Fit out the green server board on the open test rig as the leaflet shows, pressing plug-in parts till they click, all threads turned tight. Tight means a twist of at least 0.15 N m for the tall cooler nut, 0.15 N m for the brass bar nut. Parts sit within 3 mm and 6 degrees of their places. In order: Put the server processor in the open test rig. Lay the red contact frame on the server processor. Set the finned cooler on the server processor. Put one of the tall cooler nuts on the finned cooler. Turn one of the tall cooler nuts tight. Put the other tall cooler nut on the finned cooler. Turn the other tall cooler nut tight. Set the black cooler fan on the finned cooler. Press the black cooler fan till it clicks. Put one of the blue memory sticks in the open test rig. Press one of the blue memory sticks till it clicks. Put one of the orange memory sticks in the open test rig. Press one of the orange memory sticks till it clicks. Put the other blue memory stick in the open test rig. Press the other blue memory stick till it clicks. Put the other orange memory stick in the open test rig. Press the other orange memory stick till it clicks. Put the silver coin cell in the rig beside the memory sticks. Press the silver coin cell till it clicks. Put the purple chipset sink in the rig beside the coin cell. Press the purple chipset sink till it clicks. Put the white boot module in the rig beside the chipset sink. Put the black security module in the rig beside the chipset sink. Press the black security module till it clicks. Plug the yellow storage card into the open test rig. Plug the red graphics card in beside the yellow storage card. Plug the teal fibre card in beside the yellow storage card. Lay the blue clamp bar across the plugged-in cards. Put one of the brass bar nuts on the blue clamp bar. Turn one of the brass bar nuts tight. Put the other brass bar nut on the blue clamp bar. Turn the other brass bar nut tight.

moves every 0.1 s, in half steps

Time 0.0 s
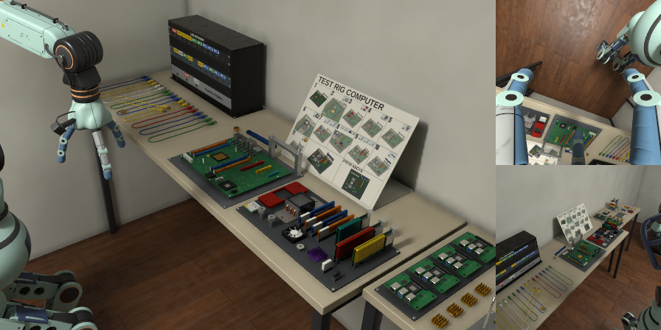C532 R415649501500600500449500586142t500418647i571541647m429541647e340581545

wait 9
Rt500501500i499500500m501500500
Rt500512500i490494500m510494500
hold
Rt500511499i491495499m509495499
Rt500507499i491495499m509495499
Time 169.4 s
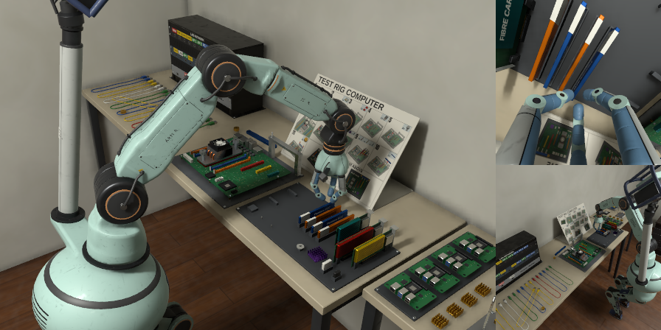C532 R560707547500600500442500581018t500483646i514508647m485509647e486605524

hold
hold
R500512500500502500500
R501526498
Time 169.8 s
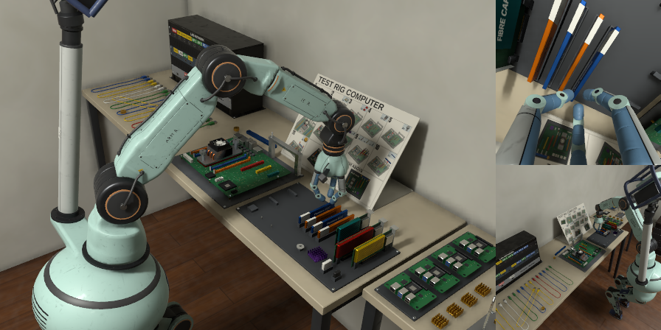C532 R560709547500600500442500582018t500483646i514508647m485509647e486605524

R501528498
R500522500
R500512500
hold
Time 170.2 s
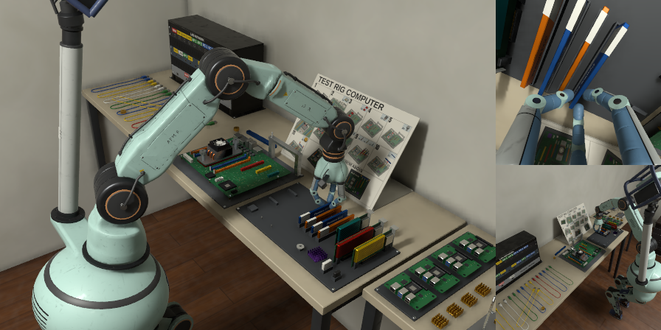C532 R560712547500600500442500582018t500483646i514508647m485509647e488607525

hold
hold
Rt500505500i495497500m504497500
hold
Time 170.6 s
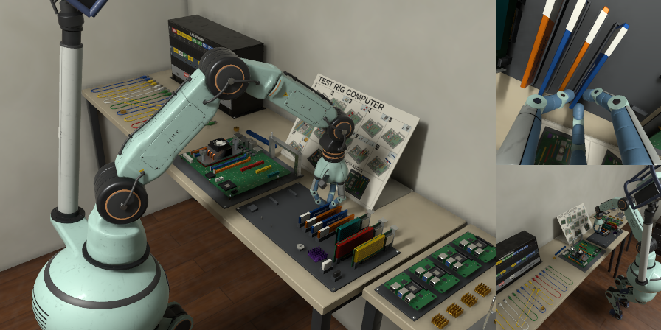C532 R560712547500600500442500582014t500485646i512507647m487508647e488607525

Ri495497500m504497500
Rt500499500i499499499m505497500
Rt500499500m505497500
Rm506497499
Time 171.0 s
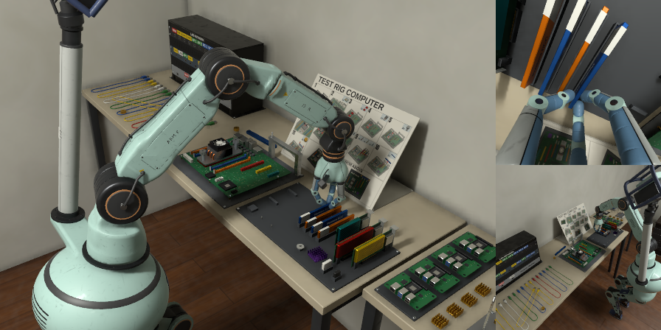C532 R560712547500600500442500582010t500485647i510506647m491506648e488607525

Rm506496499
Rt500508497i492495496m509494495
Rt500514493i484490490m516490488
Rt500520489i478487485m521487482
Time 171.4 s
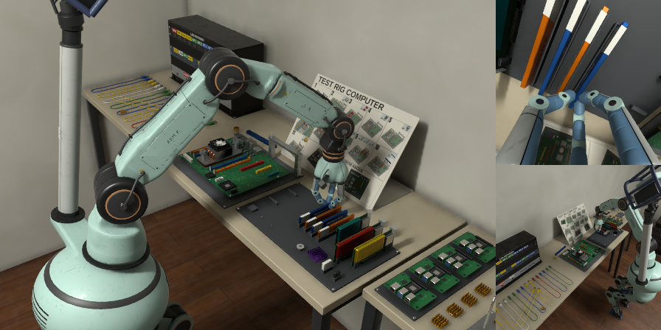C532 R560712547500600500442500582003t500487647i507504645m495504646e488607525

Ri481489486
Ri481488486
R500492500m519487484
R499478502
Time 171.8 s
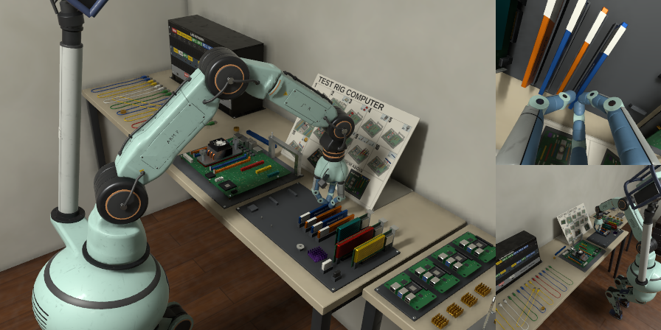C532 R560711547500600500442500582002t500487646i506504645m495504646e488607524

R499458502
R499440502m520487484
R492426510
R476420528
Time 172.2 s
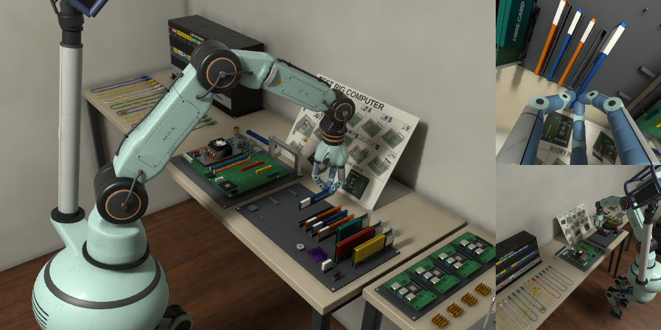C532 R559698549500600500442500582002t500487646i506504645m496504646e483603523

R458434549497500501500
R441462569
R433486579497500503500
R430498582
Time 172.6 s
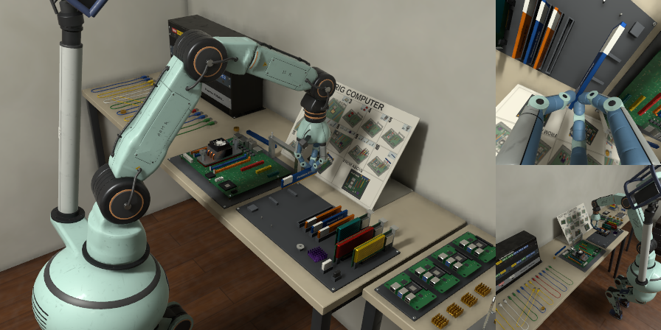C532 R546690563499600498442501582002t500487646i506504645m496504646e475597527

R429500584497500503500
R429500584
R430500582499500502500
R430500582497500503500
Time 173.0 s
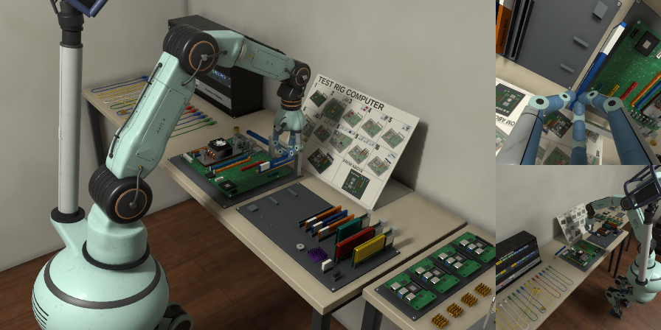C532 R530690581498600496442502582002t500487646i506504645m496504646e469596532

R429500584
R429500584
R431500580499500504500
R427500583497498503500
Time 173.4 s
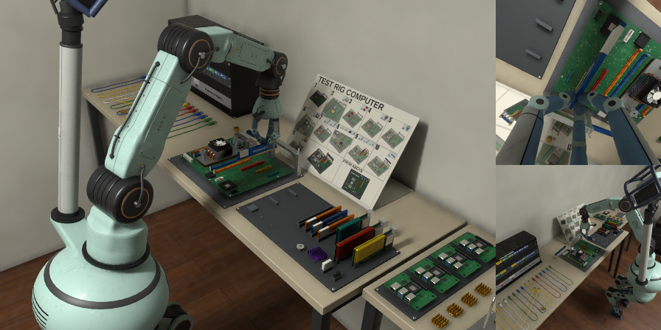C532 R514690599497600494442503581002t500487646i506504645m496504646e465597539

R429502584
R432500583499500502500
R430500582499500504500
R430500582497500503500
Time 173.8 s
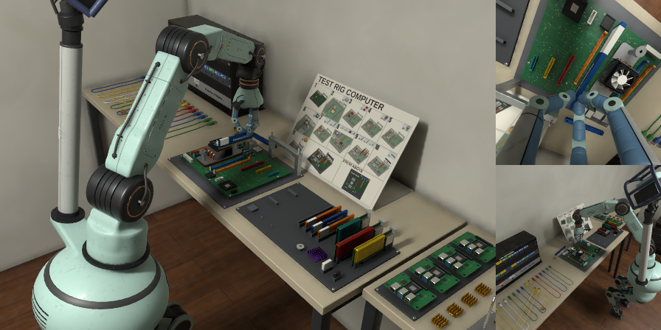C532 R499690617496600492442504581002t500487646i506504645m496504646e462601548

R430500582497500503500
R431502580
R437510574499500502500
R445524564499500502500
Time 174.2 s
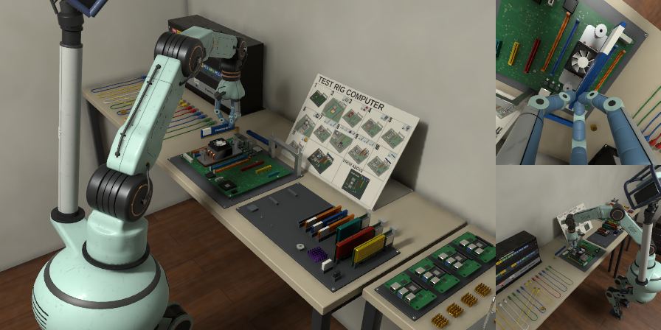C532 R486691631495599490442505581002t500487646i506504645m496504646e458608559

R461540548499500502500
R476548528
R490546511
R496536505
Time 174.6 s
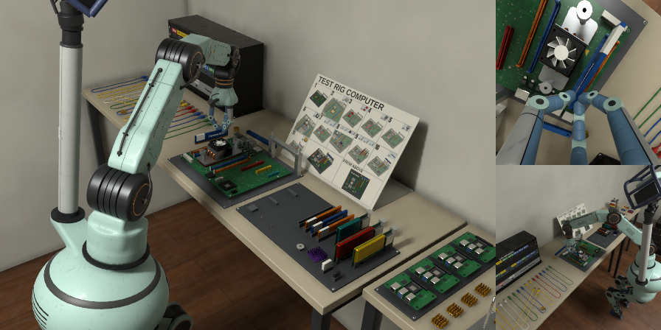C532 R480700638494599489442505581002t500487646i506504645m496504646e457614566

R499522502
R500510500
hold
hold
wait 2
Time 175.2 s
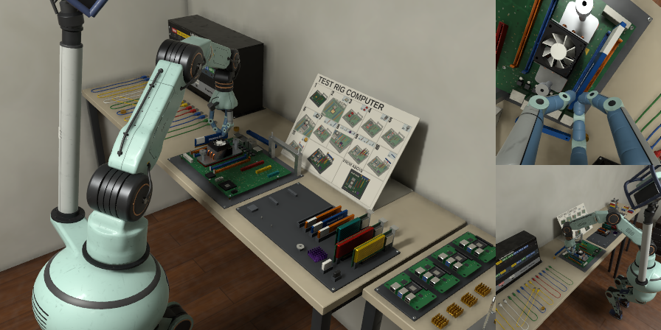C532 R480703639494599489442505581002t500487646i506504645m496504646e458615567

R501502498503500497500
R499506497508502490500
R495508496509502486500
R494508498508502488500
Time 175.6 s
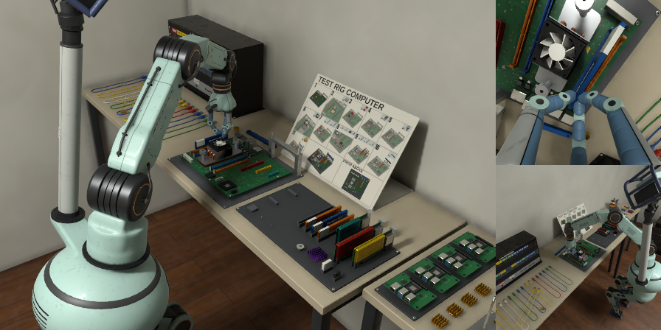C532 R480705638500600494443505582002t500487646i506504645m496504646e456612564

R498508499506500494500
R499506497
R497504497500500500500
R496504499497500501500
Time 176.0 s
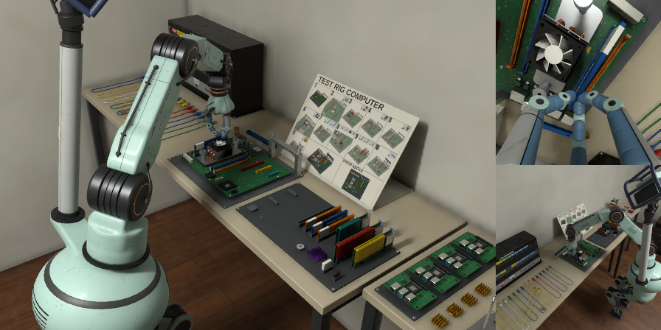C532 R479706638503600497443504582002t500487646i506504645m496504646e455610563

R500506500497500503500
R502508501
R502510501
R500510500501500496500
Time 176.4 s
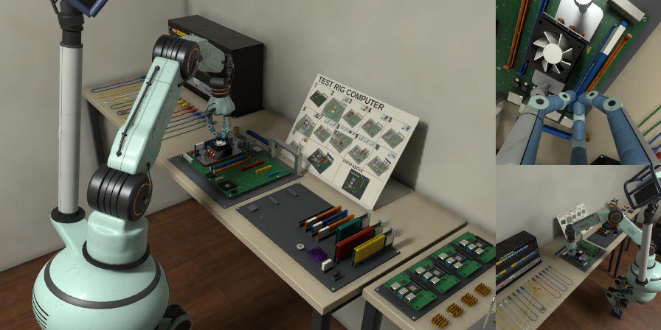C532 R479708638502600495443505582002t500487646i506504645m495504646e456612564

R498510499504500493500
R496510499507500492500
R496512499506500494500
Ri481489486
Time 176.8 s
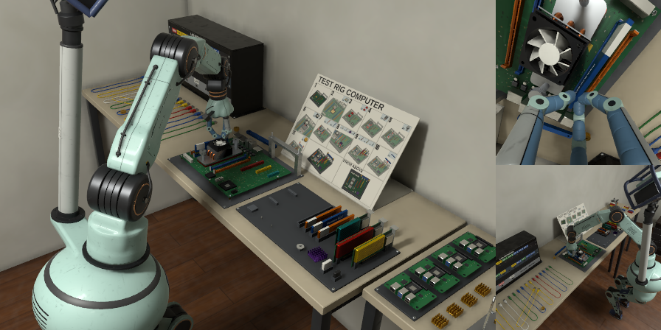C532 R480709638507600499443504582002t500487646i506504644m495504646e455610563

R496506499501500498500
hold
hold
Rt500512494i488492492m514491490
R499502497t500503499i497498498m503498498
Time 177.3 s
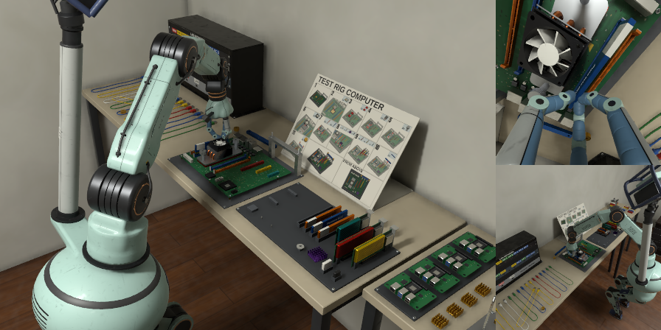C532 R480709638508600500443505582002t500487646i506504644m495504646e454610563

Rt500498500i501501500m499501500
R498502499500502500500t500497500i503501500m498501500
R498502499
R500498500i501500500
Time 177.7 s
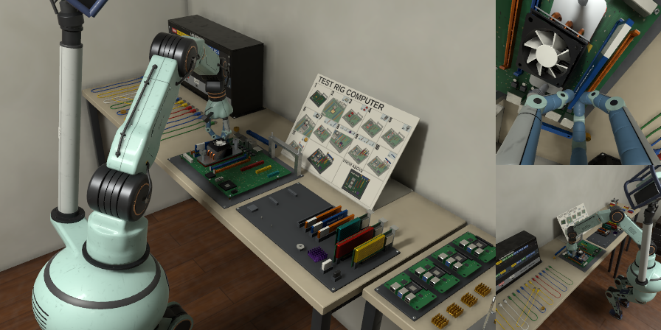C532 R479710638508600500444505582007t500484647i508506645m493506646e454610563

R502486501
R502474501500502500500
R497472497502520501500t500502500
R489478488503542503500i501501500m496502500
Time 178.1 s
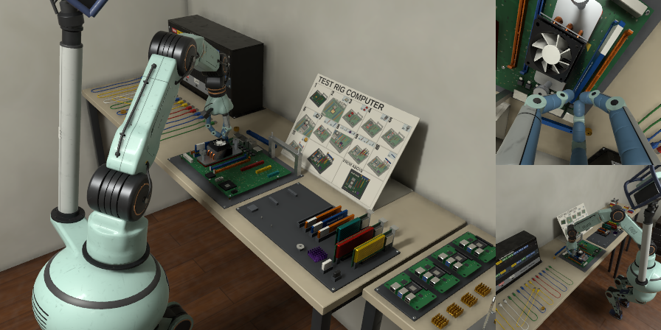C532 R479705638507600500449504586008t500484646i508506645m492506646e454608562

R483488482503562505500i503501501m495502500
R480496478503574505500i504501501
R479500476503578505500i503501501
R479500476503582505500t500499500i502501501
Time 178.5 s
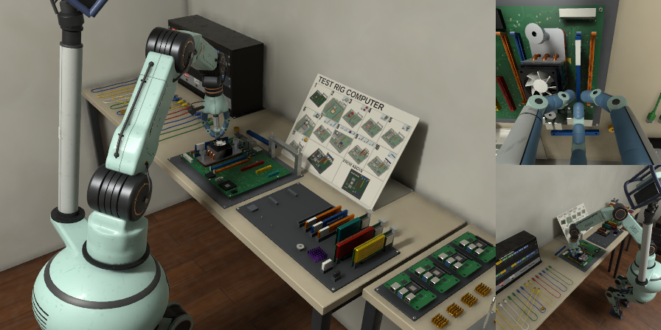C532 R475704634503600499498501600012t500486646i512507646m488508646e453604558

R480498478503574505500
R483500482503562505500
R491500489503538503500
R497500497
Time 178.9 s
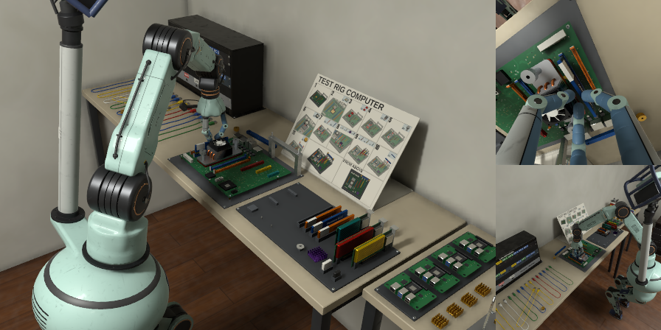C532 R472704630500600500539500592014t500485646i512507646m488508646e452602555

hold
hold
hold
R500502500t500504500i497498500m503497500
R500504500
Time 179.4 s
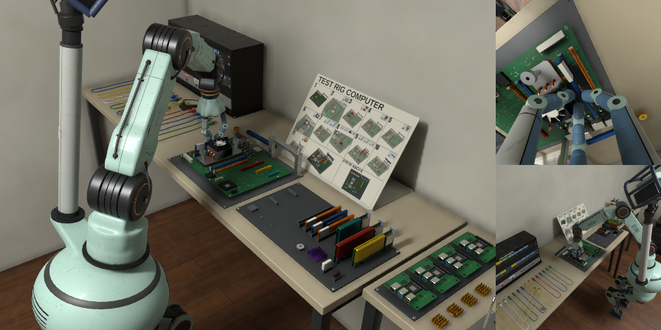C532 R471704630500600501541499591013t500485646i512507646m488507646e452601555

R500506500498500499500t500505500i496498500m504497500
R501506498t500505500i496498500m504498500
R500508500t500504500i496498500m504498500
R500510500t500505500i496498500m504498500
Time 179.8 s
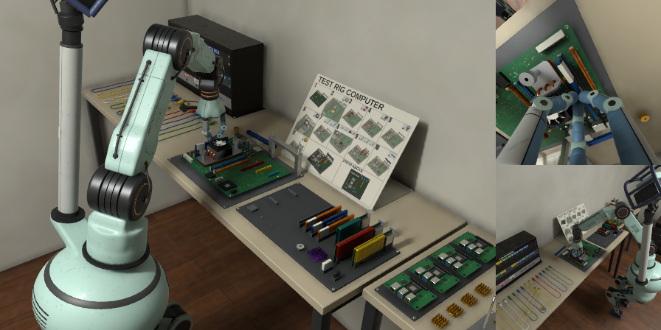C532 R471705630500600500541500591003t500491646i508505646m492505647e452602555

R500510500t500504500i496497500m504498500
R501514498t500503498i496498498m505498497
R501520498t500506496i493496495m508496494
R501524498t500512492i485492489m517491488
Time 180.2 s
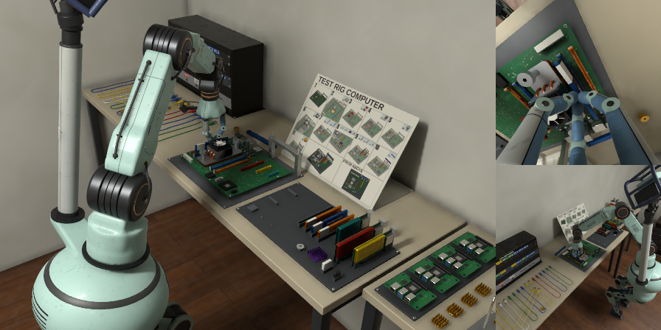C532 R471706630500600501541499591000t500492647i506503645m492503647e453602556

R501524498t500518489i480488485m523488483
R500524500
R500524500
hold
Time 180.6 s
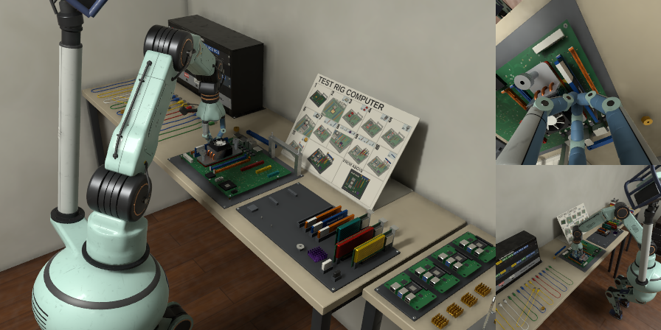C532 R471707630500600500541500591000t500493646i505502643m494501646e453603556

hold
R502510501
R502504501
R502494501
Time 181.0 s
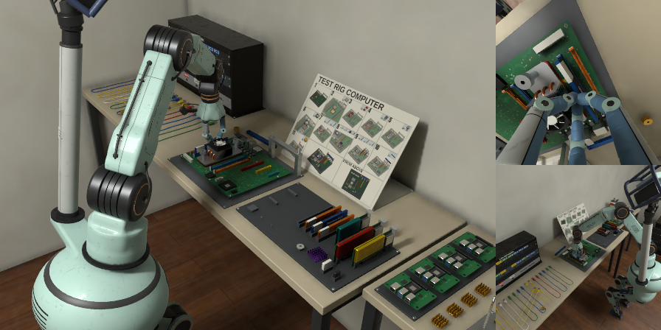C532 R471707630500600500541500591000t500493646i505502644m494502646e453603556

R500486500i481490487m521490484
R500488500
hold
R500500500
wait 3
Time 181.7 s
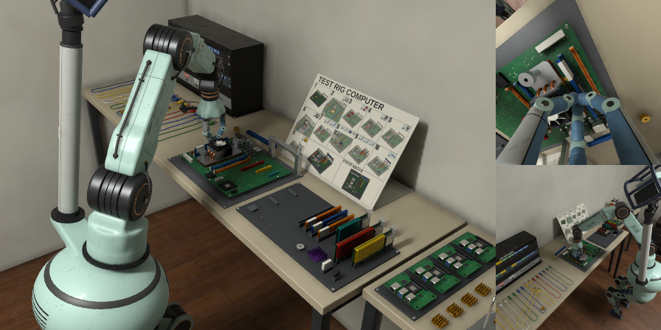C532 R471705630500600500541500591000t500493646i504503644m494502646e453602555

R498500499t500511493i488493492m515493490
Rt500504497i496498498m506498496
Rt500501499i499500500m502500499
Rt500501499i499500500
Ri499500500
R500498500t500492501i508506502m493505501
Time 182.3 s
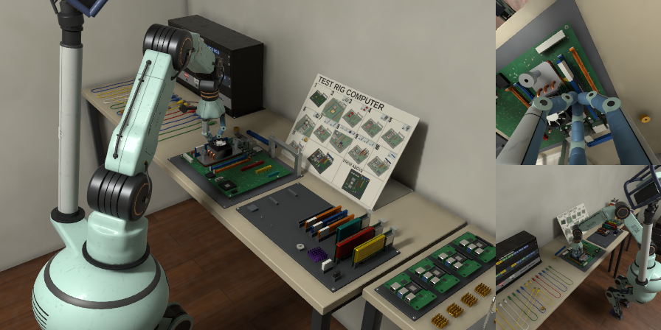C532 R471705629500600500541500591000t500491646i506504645m492503646e452602555

R501480498t500491500i509506501m492505500
R507462492i508505501
R524456472
R542462451
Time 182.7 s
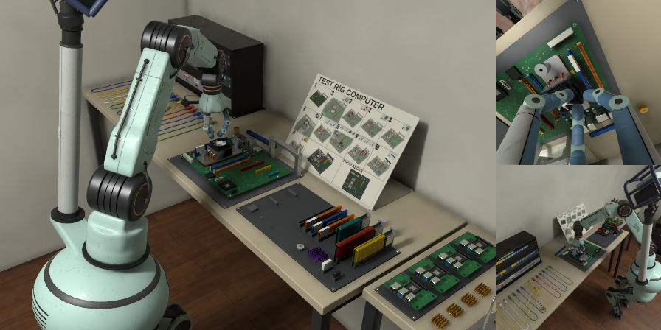C532 R475698625500600500541500591019t500483646i514509646m485508646e452599551

R559478433i501500500
R569492422t500501500i500499500m501500500
R572498419
R573500417
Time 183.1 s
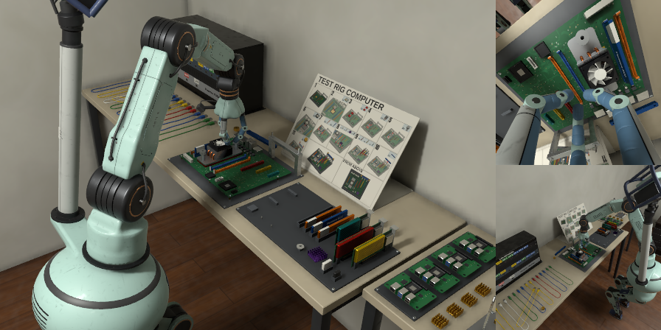C532 R490696609500600500541500591018t500483646i515509646m485508646e455594541

R573500417
R570500418
R573500417
R573500417
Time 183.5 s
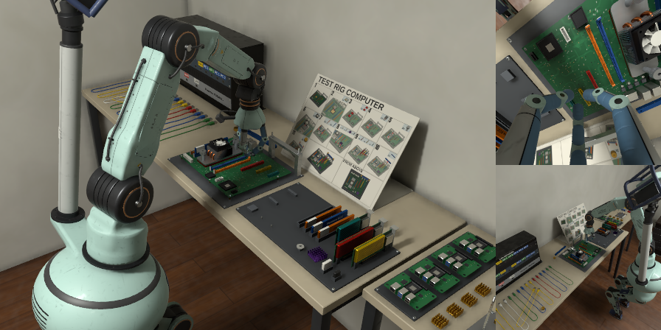C532 R505696591500600500541500591018t500483646i515509646m486508646e458591533

R574500418
R573500417
R572500419
R573500417
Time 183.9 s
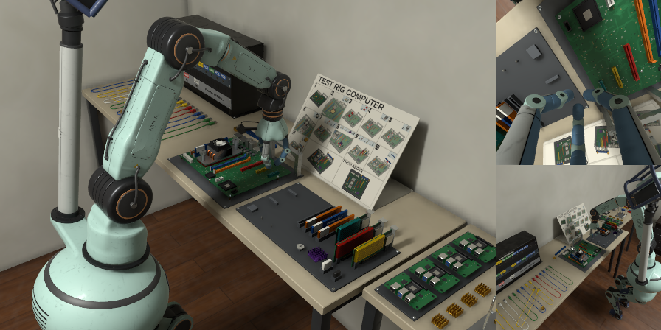C532 R519696575500600501541500591017t500483646i515509646m486508646e461590527

R573500417
R573500417
R573500417
R572500419
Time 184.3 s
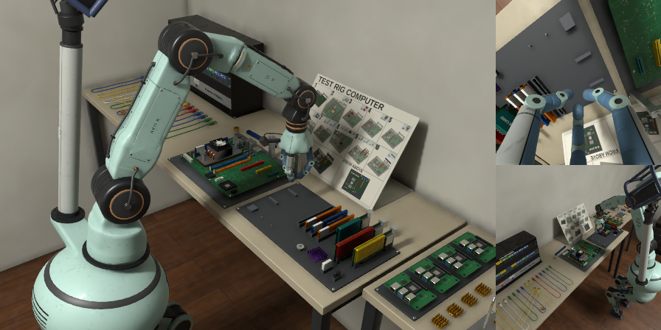C532 R537696555500600500541500591017t500483646i515509646m486508646e467592523

R573500417
R572502419
R564510429
R554518440
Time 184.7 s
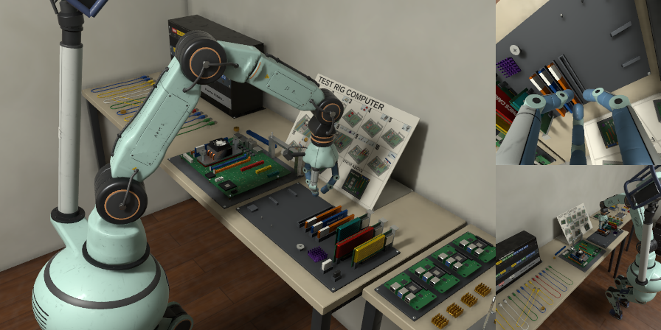C532 R552697539500600500541500591017t500483646i515509646m486508646e475596520

R538532458
R522544474
R508542488
R503530497
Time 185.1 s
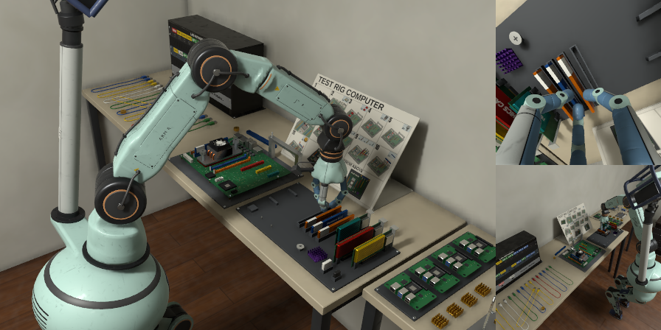C532 R556705534500600500541500591017t500483646i515509646m486508646e482600519

R500518500
hold
hold
hold
hold
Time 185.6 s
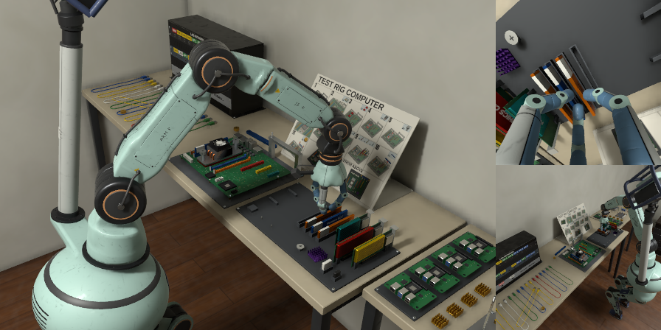C532 R556707534501600500541500591017t500483646i515509646m486508646e482600519

R502512501502500501500
R504526499
R503528499
R500522500
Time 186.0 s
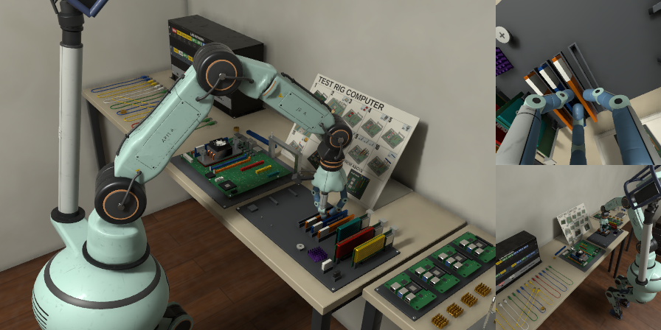C532 R557712534500600501541499591017t500483646i515509646m486508646e485602519

R500512500
hold
hold
hold
hold
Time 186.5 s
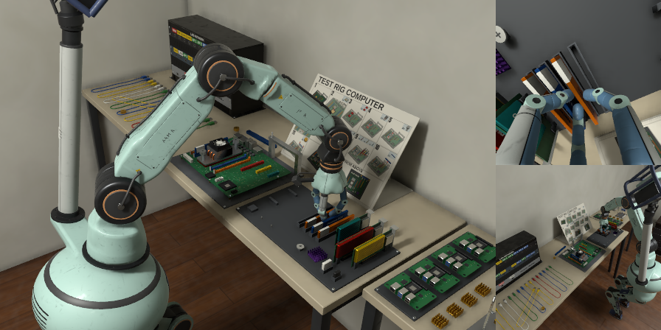C532 R557713534500600501541499591017t500483646i515509646m486508646e485603519

Rt500504500i496498500m504498500
hold
R499500497t500504500i496497500
Rt500504500i500499500m504498500
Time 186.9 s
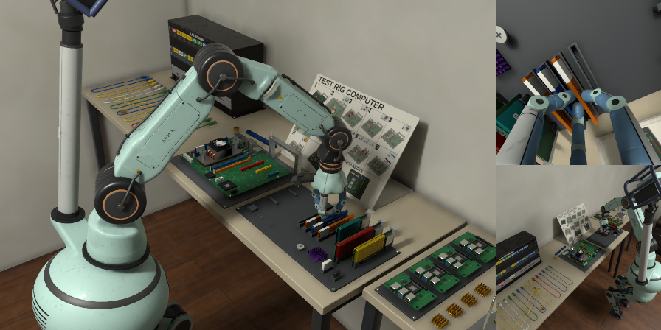C532 R557713533500600501541499591011t500487646i512507647m489506647e485603519

R500500500t500499500m504498500
Rm504498500
Rm505497500
Rm505497499
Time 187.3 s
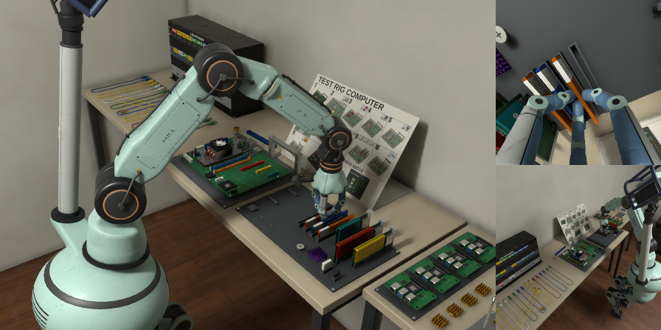C532 R557713534500600501541499591010t500486646i513508647m491504648e485603519

Rt500501500i497499499m503499499
Rt500507497i489494494m510495493
Rt500514493i481489488m518491487
Rt500516491i477486484m522489483
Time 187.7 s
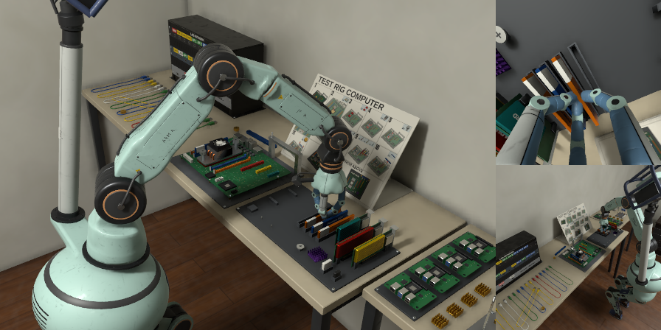C532 R557713534500600501541499591003t500491645i511506646m494501645e485603519

hold
Ri477487485
hold
Rm520491486
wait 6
R501492498i477488484m521492486
R501478498
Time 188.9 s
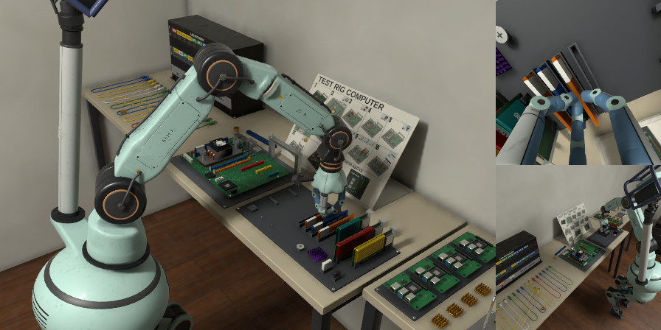C532 R557712533500600501541499591002t500491644i511506646m494501645e485603519

R498458499
R497440503m521493486
R486430516
R471424537
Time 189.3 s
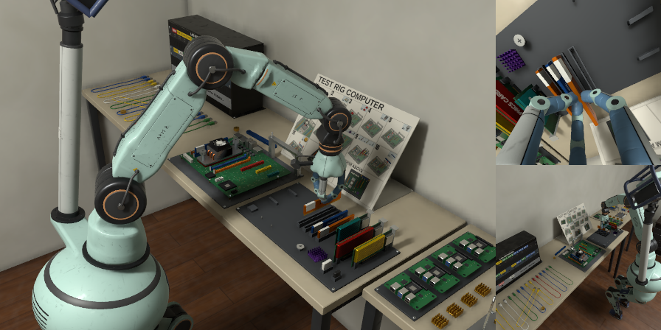C532 R554698536500600501541499591002t500491644i511506646m494501645e479598518

R454438554
R441464569
R433484579
R429494584502500501500i477487484
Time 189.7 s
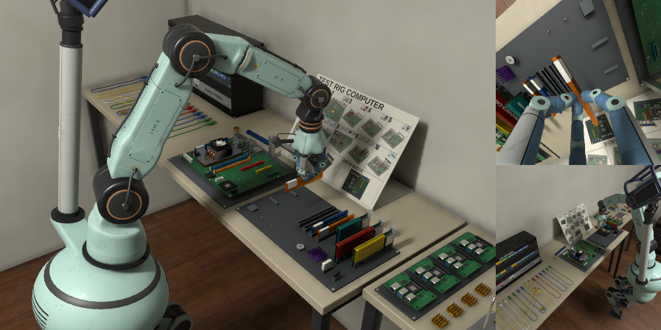C532 R541691551501600501541499591002t500491644i511506646m494501645e469592521

R429498584
R430500582504500501500
R430500582
R431500580
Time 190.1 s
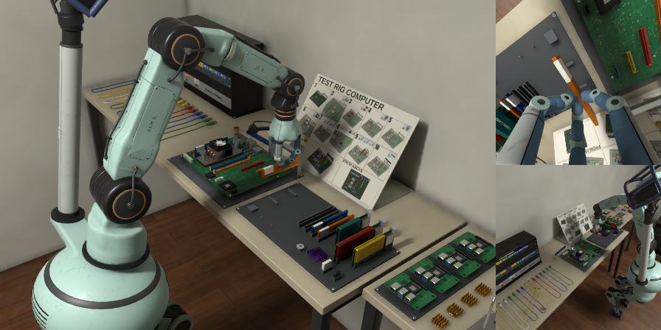C532 R528691566501600502541498591002t500491644i511506646m494501645e462590524

R430500582
R430500582504500501500
R430502582m521494487
R430500582
